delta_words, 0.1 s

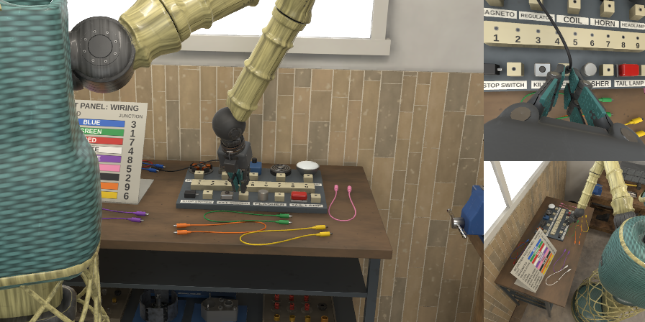R 8 690 1686, 14 88 45, 95 0 -31, 11. Base. Camera 775, 1 35 94, 100 -2 0

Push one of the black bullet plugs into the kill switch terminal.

R down 1 away 1 tipaway 0 close 11 B500500500
